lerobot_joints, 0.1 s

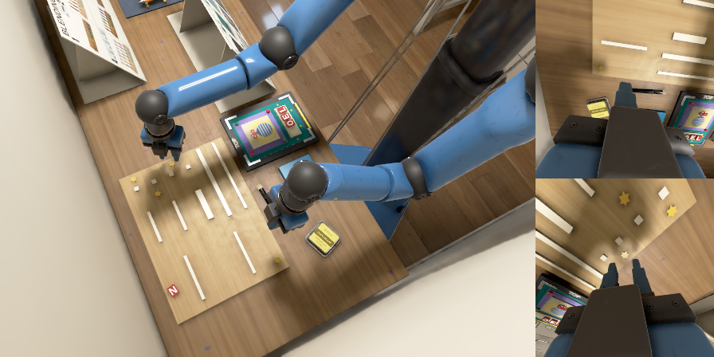R joints -4 38 56 0 -94 -51, 653 -178 65, 1 0 -100, 82 -57 0, 28. L joints -12 10 113 -2 -111 9, 503 131 134, 21 -1 -98, -4 -100 0, 0. Torso joints 720. Base. Camera 686 328 1022, -23 -32 -92, -89 45 6
{"right_j1.pos": -3.8, "right_j2.pos": 38.3, "right_j3.pos": 55.9, "right_j4.pos": 0.0, "right_j5.pos": -93.8, "right_j6.pos": -51.3, "right_grip.pos": 30, "left_j1.pos": -12.3, "left_j2.pos": 9.7, "left_j3.pos": 113.0, "left_j4.pos": -2.0, "left_j5.pos": -110.7, "left_j6.pos": 9.0, "left_grip.pos": 0, "t1.pos": 719.9, "forward.pos": 0.0, "left.pos": 0.0, "turn_left.pos": 0.0}

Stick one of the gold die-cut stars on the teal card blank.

{"right_j1.pos": -3.5, "right_j2.pos": 39.2, "right_j3.pos": 48.5, "right_j4.pos": 0.0, "right_j5.pos": -87.4, "right_j6.pos": -52.0, "right_grip.pos": 30, "left_j1.pos": -12.3, "left_j2.pos": 9.7, "left_j3.pos": 113.0, "left_j4.pos": -2.0, "left_j5.pos": -110.7, "left_j6.pos": 9.0, "left_grip.pos": 0, "t1.pos": 719.9, "forward.pos": -0.1, "left.pos": 0.0, "turn_left.pos": 0.0}
